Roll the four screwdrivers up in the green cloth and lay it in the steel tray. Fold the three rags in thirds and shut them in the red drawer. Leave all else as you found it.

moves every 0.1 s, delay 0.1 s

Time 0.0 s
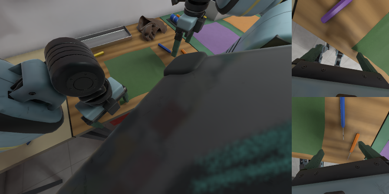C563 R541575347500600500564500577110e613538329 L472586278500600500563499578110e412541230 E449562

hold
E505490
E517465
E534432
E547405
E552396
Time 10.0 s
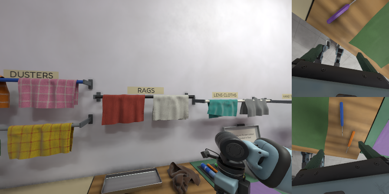C501 R568597330499600501583500556110e631567295 L483608283500600501582499557110e415571251 E465500

R500481500e499484501 L500481500e503486498
R500480500e499483501 L500481500e503485498
R500482500e500483500 L500482500e503485498
R500482500e500483500 L500482500e503485498
R500482500e499484501 L500482500e503485498
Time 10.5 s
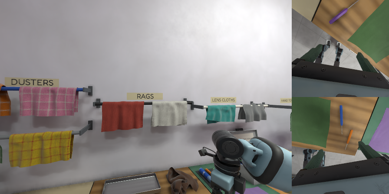C501 R567597333499600501583500556110e629567298 L482608285500600501582499557110e415573252 E465500

R501481501e499484501 L500482500e503486498
R501482501e499484501 L500483500e504487497
R501483500500501499500e500483500 L500483500e504487496
R500486500e501482499 L500486500e504487495
R500492500 L500493499499500500500e504496496
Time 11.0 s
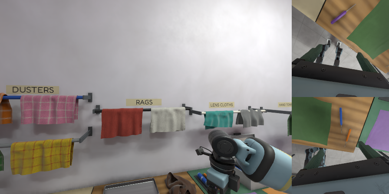C501 R565598336499600501583500556110e627570300 L480609288500600501582499557110e414577253 E465500

R500498500 L500499499e503503498
Le502505500
hold
hold
hold
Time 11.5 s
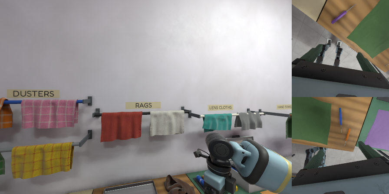C501 R564601337500600501583500556110e627571301 L479612289500600500582499557110e414581254 E465500

hold
R498500500 L498500500 B500499498
R495500501500499500500 L496500499500499500500 B500498496
R492500501500498500500 L494500498 B499498494
R489499502500498500500 L492499497500498500500 B499497492
R486499501500498500500 L490499495500498500500 B499496490
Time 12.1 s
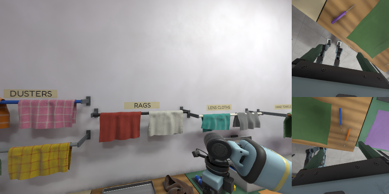C501 R562600337500600501582500557110e626569302 L477612288500600501581499558110e413581253 E465500

R484500502500498500500 L488500494500498500500 B498495488
R482500502500497500500 L486500494500497500500 B498494486
R479500502500497500500 L485499493500497500500 B498493485
R476500502500497500500 L484499492500497500500 B498493483
R474500502500496500500 L482500492500496500500 B497492481
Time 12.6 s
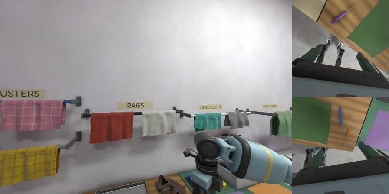C501 R552600338500600501579500561110e621557309 L470611285500600501578499562110e406582249 E465500

R473499501500496501500 L480500491500495500500 B497492480
R472499501500496501500 L480500489500496500500 B497491479
R470500501500496500500 L479500489500496500500 B497491478
R468500500500495500500 L478500488499495500500 B497491477
R468500499500495500500 L478500487499495500500 B497490476
